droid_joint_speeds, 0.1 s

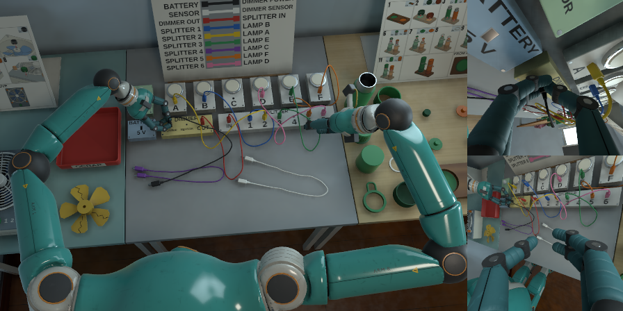R joints 145 121 -99 112 -54 76 -73, 436 -362 284, 34 47 -81, 17 -88 -45, 21, tips 0 -20 146, 12 19 147, -12 18 146. L joints 100 44 -71 64 -63 70 1, 602 32 47, -13 -56 -82, 85 -48 19, 0, tips 0 7 144, 12 2 143, -12 -13 146. Torso joints 391. Base. Camera -19 -120 1270, 37 -3 -93, -8 -100 0

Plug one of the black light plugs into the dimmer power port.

[0.01, 0.03, 0.02, 0.03, 0.00, 0.01, 0.02, 0.83, 0.000, 0.000, 0.000, 0.000, 0.000, 0.000, 0.000, 0.000, 0.000, 0.08, 0.12, 0.03, 0.20, 0.01, 0.04, 0.15, 1.00, 0.000, 0.000, 0.000, 0.000, 0.000, 0.000, 0.000, 0.000, 0.000, 0.000, 0.000, 0.000, 0.00]
